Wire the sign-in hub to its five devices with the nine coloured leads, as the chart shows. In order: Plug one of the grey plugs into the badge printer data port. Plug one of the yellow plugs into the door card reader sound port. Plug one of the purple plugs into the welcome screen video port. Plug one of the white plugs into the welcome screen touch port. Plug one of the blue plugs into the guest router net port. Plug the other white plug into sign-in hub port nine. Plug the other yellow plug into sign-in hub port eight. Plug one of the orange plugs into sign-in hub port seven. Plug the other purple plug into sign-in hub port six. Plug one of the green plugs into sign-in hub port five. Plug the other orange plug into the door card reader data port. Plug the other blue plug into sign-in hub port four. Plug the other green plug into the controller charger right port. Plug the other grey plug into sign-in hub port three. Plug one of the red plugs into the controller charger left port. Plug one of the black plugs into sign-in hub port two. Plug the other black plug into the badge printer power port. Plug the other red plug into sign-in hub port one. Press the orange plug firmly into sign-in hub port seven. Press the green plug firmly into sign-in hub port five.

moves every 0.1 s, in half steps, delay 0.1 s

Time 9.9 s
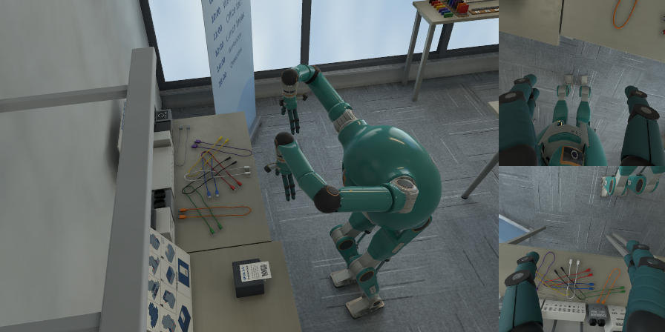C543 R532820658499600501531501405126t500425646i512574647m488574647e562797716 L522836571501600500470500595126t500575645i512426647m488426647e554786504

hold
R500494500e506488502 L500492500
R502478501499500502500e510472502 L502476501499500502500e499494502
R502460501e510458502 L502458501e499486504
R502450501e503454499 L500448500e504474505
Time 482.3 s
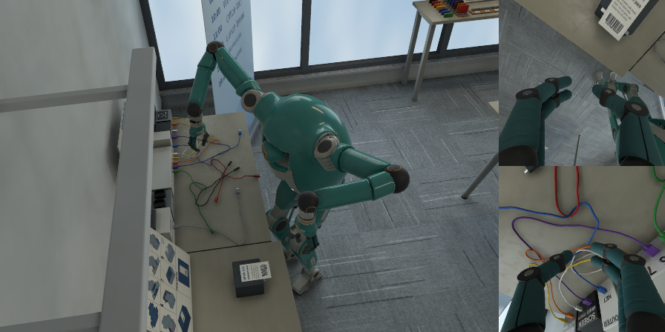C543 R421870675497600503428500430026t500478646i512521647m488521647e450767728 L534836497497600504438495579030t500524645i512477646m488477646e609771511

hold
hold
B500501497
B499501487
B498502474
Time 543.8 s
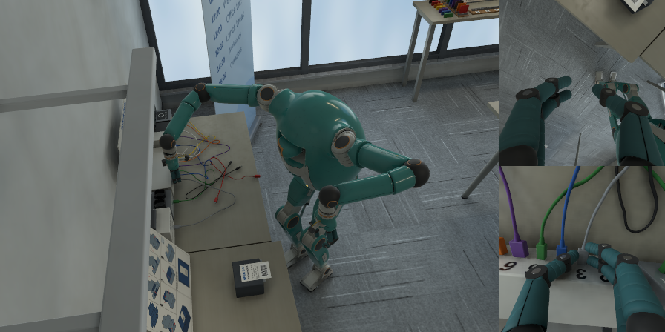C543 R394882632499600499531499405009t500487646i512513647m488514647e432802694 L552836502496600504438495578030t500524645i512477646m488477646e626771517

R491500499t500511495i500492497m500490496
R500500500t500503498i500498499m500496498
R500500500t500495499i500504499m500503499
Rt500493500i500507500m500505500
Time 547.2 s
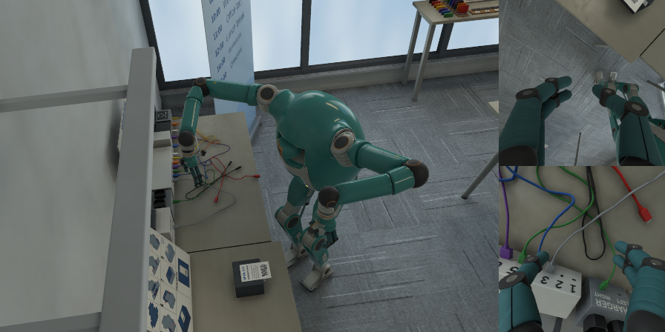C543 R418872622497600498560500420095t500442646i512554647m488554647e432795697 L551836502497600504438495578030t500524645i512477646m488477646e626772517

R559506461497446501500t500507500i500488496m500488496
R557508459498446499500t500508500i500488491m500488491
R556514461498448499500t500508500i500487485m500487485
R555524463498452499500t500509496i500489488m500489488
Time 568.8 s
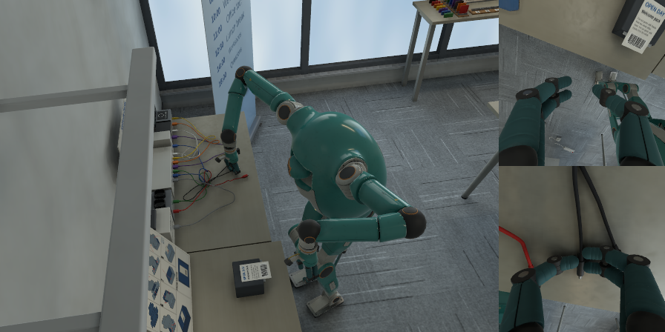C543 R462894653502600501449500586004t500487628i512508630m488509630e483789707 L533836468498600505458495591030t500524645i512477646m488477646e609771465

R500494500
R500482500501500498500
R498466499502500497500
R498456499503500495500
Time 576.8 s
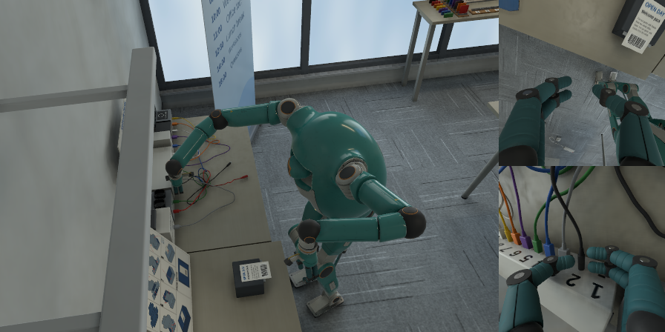C543 R396884624485590542521544413016t500482629i512515630m488516630e452811654 L533836468498600505458495591030t500524645i512477646m488477646e609771465

R543456522494526501500e504468547
R550462533493544500500i500501500e507472549
R556472542490562500500e513480555
R560482547487574501500
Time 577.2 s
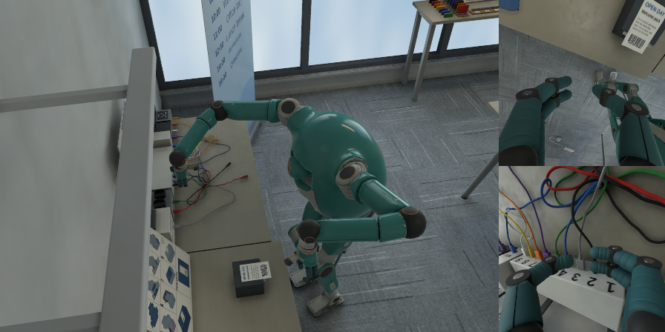C543 R405875628492591540504540409021t500480630i512519630m488518631e454804663 L533836468498600505458495591030t500524645i512477646m488477646e609771465

R560490547487578505500
R559496545488578506500
R557496544489578509500
R556498542490580510500
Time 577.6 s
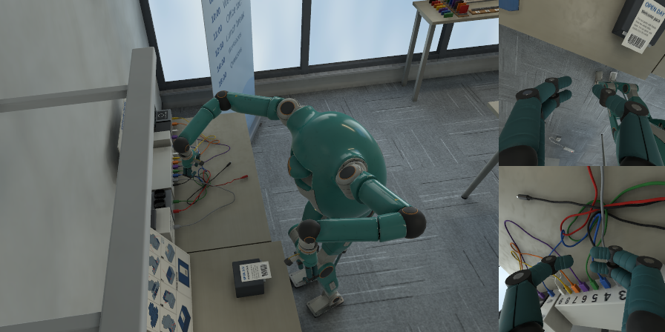C543 R419873638510595529452530418022t500480630i512519631m488518631e459802679 L533836468498600505458495591030t500524645i512477646m488477646e609771465

R555500540492580512500
R555500540493580514500e548460567
R556500542496578517500
R556504542499578516500
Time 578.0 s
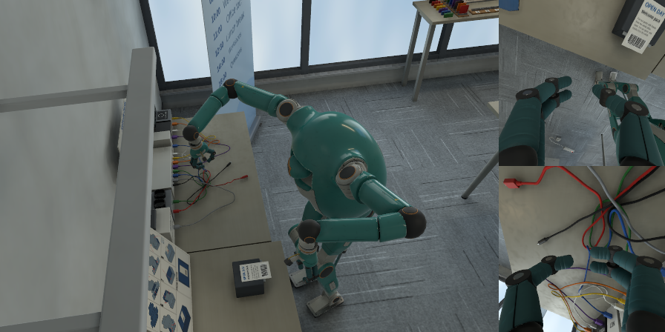C543 R431872646514598514411518459022t500480630i512519631m488518631e469795695 L533836468498600505458495591030t500524645i512477646m488477646e609771465

R560510544499578516500
R564518544501578516500
R561526542504572515500
R554534538505562513500
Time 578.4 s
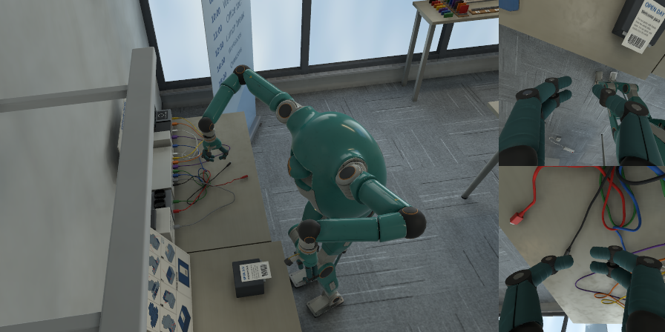C543 R444875655508600506401507516022t500480630i512519631m488518631e482785706 L533836468498600505458495591030t500524645i512477646m488477646e609771465

R541532529504542508500
R526526518502526504500
R512514508501512503500
R503504502500504500500
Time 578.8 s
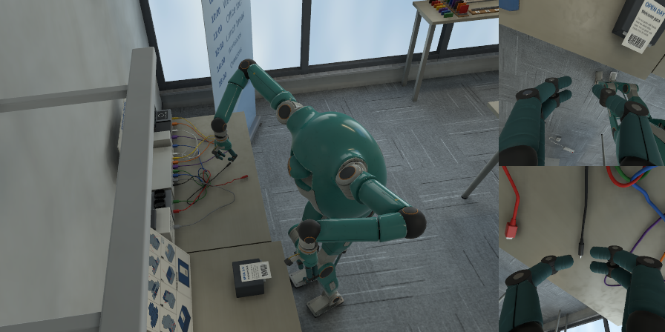C543 R453882662504600506412500548022t500480630i512519631m488518631e487781709 L533836468498600505458495591030t500524645i512477646m488477646e609771465

hold
R500500500
hold
hold
R501530498499508502500
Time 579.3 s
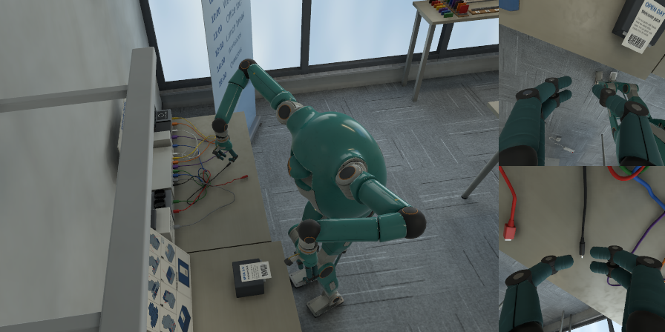C543 R454882662504600506413500550022t500480630i512519631m488518631e488781709 L533836468498600505458495591030t500524645i512477646m488477646e609771465

R499560497498516503500
R499562497498512503500
R498544499
R500524500
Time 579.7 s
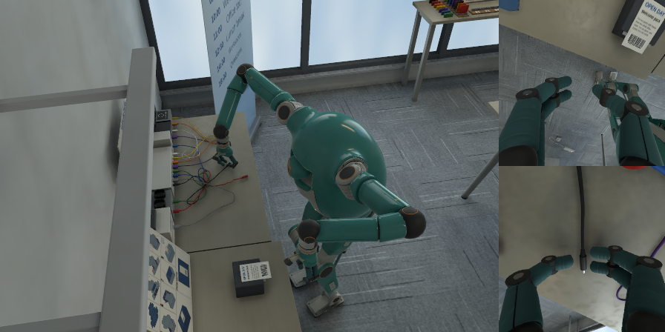C543 R454893661503600504417500556022t500480630i512519631m488518631e485787708 L533836468498600505458495591030t500524645i512477646m488477646e609771465

hold
hold
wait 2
Rt500504500i500497501m500496500
Rt500505500i500496501m500495500
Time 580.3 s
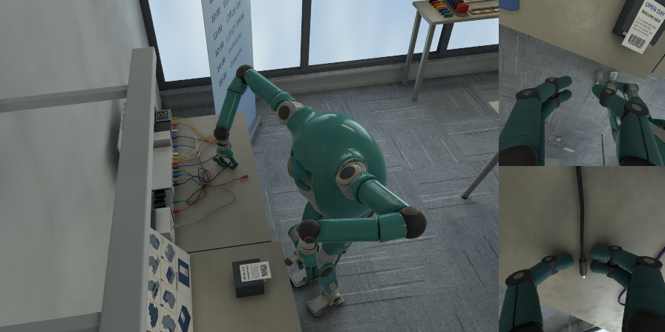C543 R454894661502600504417500556021t500480629i512518630m488518631e484788708 L533836468498600505458495591030t500524645i512477646m488477646e609771465

Rm500495500
Rt500503501i500496502m500495500
R502502501498500499500t500502501m500495500
Rt500503500i500496501m500495500
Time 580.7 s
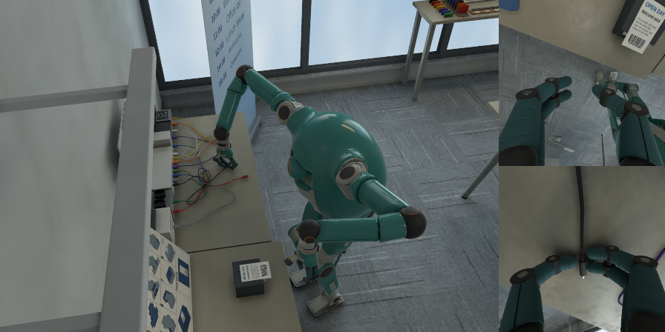C543 R454894661502600504417500556011t500485629i512514629m488513631e484788708 L533836468498600505458495591030t500524645i512477646m488477646e609771465

Rt500503500i500496501m500495500
Rt500499500i500496501m500500499
Ri500496501m500501499
Rt500502499i500499500m500497499
